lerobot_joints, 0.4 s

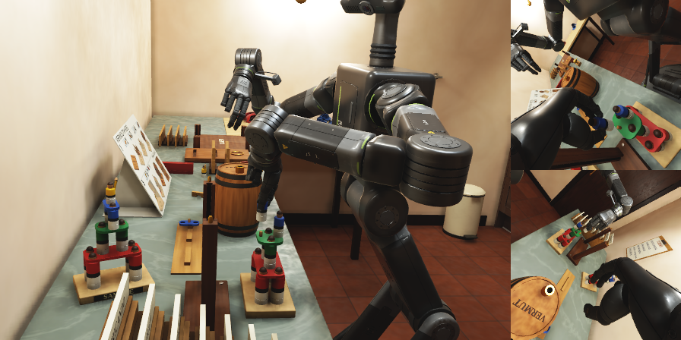R joints 48 45 -21 128 91 -88 -32, 359 -140 342, 34 12 -93, -3 99 11, 39, tips 15 20 124, 24 73 126, 6 74 126, -10 40 66, -21 39 60. L joints 57 78 -58 123 118 -69 -75, 311 235 238, 17 -10 -98, 31 95 -5, 16, tips 15 -31 124, 23 -62 125, 7 -61 125, -10 -43 56, -22 -41 51. Torso joints 389. Base. Camera 447 1211 602, -11 -95 -28, -99 10 5
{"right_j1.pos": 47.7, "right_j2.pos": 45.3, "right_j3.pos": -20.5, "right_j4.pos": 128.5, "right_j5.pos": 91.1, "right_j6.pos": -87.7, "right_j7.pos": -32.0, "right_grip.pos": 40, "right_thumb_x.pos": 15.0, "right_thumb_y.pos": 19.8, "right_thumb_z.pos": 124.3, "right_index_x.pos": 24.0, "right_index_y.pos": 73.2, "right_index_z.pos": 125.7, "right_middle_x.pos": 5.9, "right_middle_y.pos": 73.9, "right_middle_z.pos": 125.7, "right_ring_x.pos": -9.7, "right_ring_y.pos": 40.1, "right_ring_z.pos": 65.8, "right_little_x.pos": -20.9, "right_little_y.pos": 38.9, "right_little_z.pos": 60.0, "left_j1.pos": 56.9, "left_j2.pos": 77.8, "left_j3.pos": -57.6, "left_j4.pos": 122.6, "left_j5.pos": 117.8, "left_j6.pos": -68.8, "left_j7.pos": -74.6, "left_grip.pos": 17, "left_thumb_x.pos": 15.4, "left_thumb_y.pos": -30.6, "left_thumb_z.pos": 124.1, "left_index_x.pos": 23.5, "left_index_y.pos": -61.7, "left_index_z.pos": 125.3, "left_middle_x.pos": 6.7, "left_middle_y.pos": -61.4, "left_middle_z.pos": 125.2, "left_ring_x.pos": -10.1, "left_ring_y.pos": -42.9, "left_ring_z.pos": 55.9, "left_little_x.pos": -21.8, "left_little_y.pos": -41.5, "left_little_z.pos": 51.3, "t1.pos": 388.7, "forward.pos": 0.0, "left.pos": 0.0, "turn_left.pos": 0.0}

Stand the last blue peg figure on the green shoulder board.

{"right_j1.pos": 47.8, "right_j2.pos": 45.3, "right_j3.pos": -20.5, "right_j4.pos": 128.5, "right_j5.pos": 91.1, "right_j6.pos": -87.7, "right_j7.pos": -32.0, "right_grip.pos": 41, "right_thumb_x.pos": 15.1, "right_thumb_y.pos": 19.9, "right_thumb_z.pos": 124.3, "right_index_x.pos": 24.0, "right_index_y.pos": 73.3, "right_index_z.pos": 125.7, "right_middle_x.pos": 5.9, "right_middle_y.pos": 74.0, "right_middle_z.pos": 125.7, "right_ring_x.pos": -9.8, "right_ring_y.pos": 40.1, "right_ring_z.pos": 65.4, "right_little_x.pos": -20.7, "right_little_y.pos": 38.8, "right_little_z.pos": 60.0, "left_j1.pos": 56.0, "left_j2.pos": 77.1, "left_j3.pos": -58.6, "left_j4.pos": 122.4, "left_j5.pos": 115.7, "left_j6.pos": -68.5, "left_j7.pos": -74.2, "left_grip.pos": 1, "left_thumb_x.pos": 15.6, "left_thumb_y.pos": -41.8, "left_thumb_z.pos": 120.9, "left_index_x.pos": 22.8, "left_index_y.pos": -56.1, "left_index_z.pos": 123.7, "left_middle_x.pos": 6.4, "left_middle_y.pos": -55.9, "left_middle_z.pos": 123.2, "left_ring_x.pos": -10.2, "left_ring_y.pos": -43.2, "left_ring_z.pos": 55.6, "left_little_x.pos": -21.4, "left_little_y.pos": -41.4, "left_little_z.pos": 51.3, "t1.pos": 388.7, "forward.pos": 0.0, "left.pos": 0.0, "turn_left.pos": 0.0}
